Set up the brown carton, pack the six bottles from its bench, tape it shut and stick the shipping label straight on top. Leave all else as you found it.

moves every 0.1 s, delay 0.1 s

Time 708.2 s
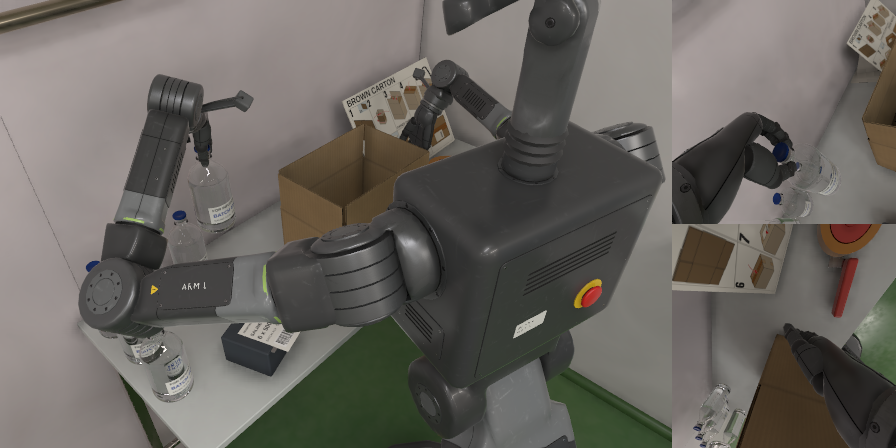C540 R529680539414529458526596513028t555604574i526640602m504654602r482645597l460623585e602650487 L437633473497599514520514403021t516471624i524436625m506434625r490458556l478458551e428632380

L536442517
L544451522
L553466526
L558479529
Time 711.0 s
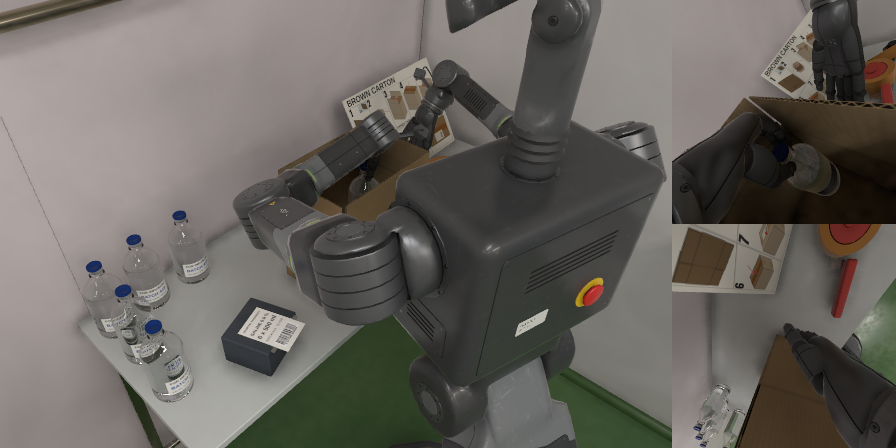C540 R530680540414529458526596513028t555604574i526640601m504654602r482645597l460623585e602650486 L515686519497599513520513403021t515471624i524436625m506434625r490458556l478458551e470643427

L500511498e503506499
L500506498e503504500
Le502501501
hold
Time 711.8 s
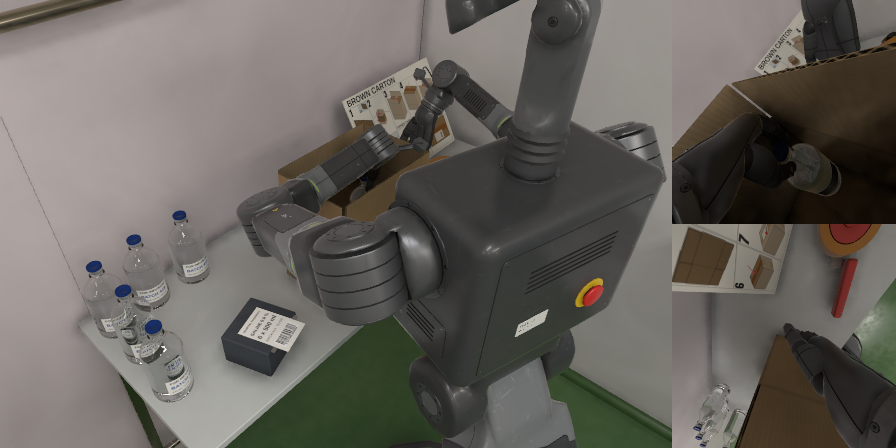C540 R530680540414529458526596513027t555604574i526639602m504654602r482645597l460623585e602650487 L515690519497599513520513403021t516471624i524436625m506434625r490458556l478458551e471645426

hold
L499496498
hold
Ri500499500
L500498498t502480494i498510497m499511496r500499500
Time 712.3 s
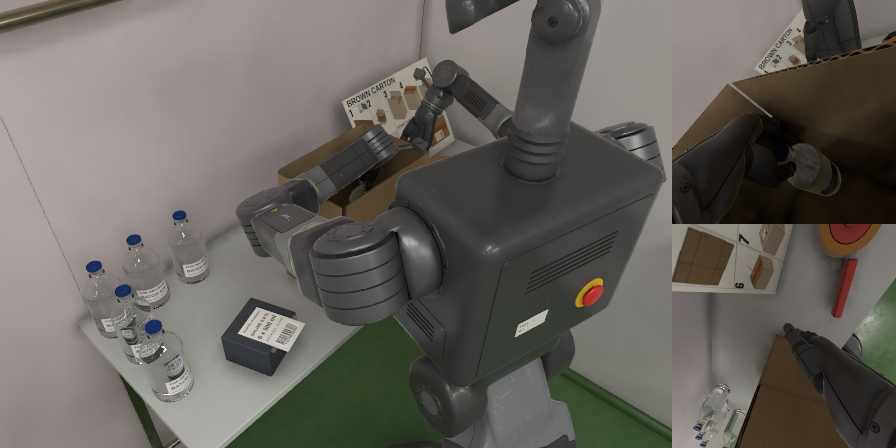C540 R530680540414529458526596513028t555604574i527641600m504654602r482645597l460623585e602650487 L515690519497599513520514403021t516471624i524436625m506434625r490458556l478458551e470645426

Ri500503496 Lt500493498i499504499m500504499r500499500
Lt500501500i500499500m500499500r500501500
Lt500501500i500499500r500501500
Lt500501500i500498500m500498500
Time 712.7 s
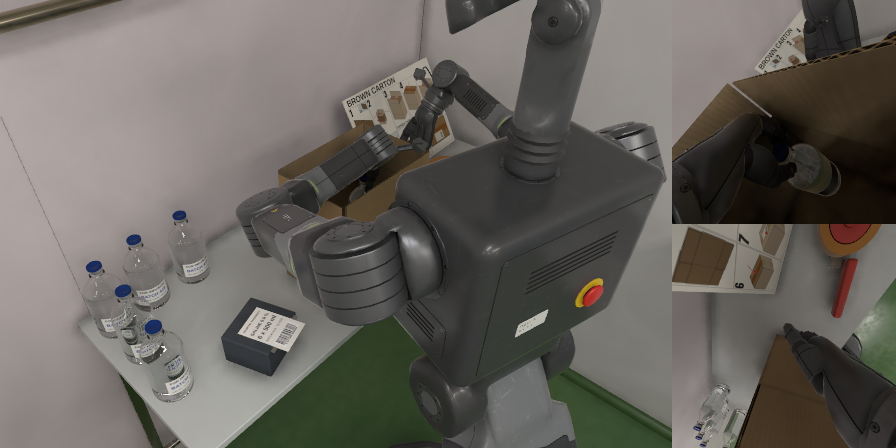C540 R530680540414529458526596513028t555604574i526640601m504654602r482645597l460623585e602650487 L515690519497599513520514403024t515473624i524435626m506433626r490458556l478458551e470645426

Lt500502500i500498500m500498500
Lt500505500i500494500m500495500r500500501l500501501
L499500499t500510500i500489500m500488499r500502503l500502504
Lt500509500m500487499r500501506l500501503
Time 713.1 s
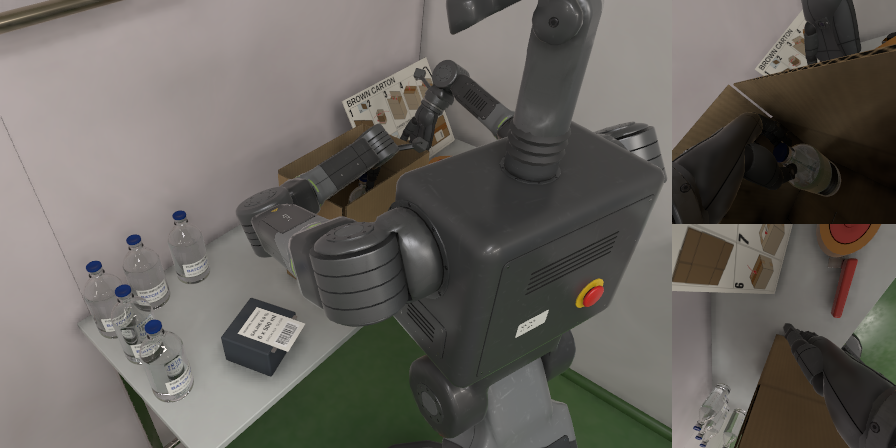C540 R530680540414529458526596513028t555604574i526640601m504654602r482645597l460623585e602650487 L515690519497599513519514403032t515476624i524430626m506429626r490458557l478459552e470645426

Lm500488499r500501504l501502503
Lm500492499r500500503l501501504
Lr500500502
Lm500498500r500500502l500499503
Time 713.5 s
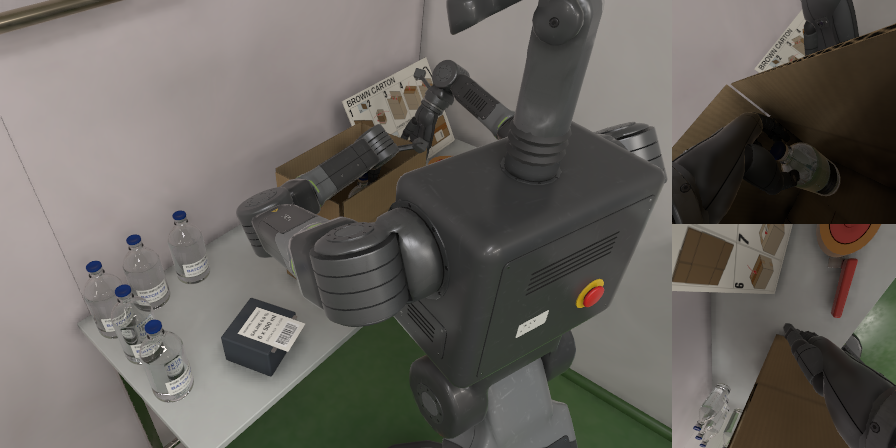C540 R530680540414529458526596513028t555604574i526640601m504654602r482645597l460623585e602650487 L515690519497599513519514403049t515484624i524422626m507417624r490460562l479461557e470645426

Lr500500502l500500502
Lm499500501r500500502
Lm499501501r500500502
Lm499502501
L499498498m499503500
L499497498
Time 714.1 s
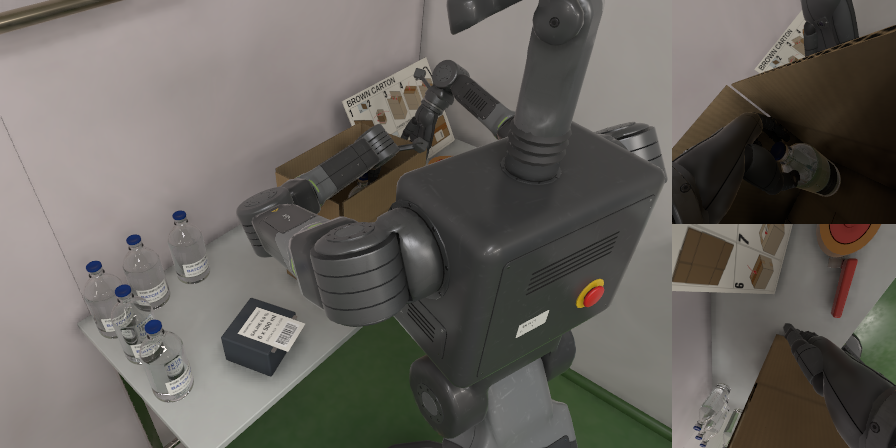C540 R530680540414529458526596513028t555604574i526640601m504654602r482645597l460623585e602650487 L515690519497599514519514403049t515484624i524422626m506418626r490460566l479461560e470645426

L499490499m500502500
L499481499
L499467497
L499455494e492479505
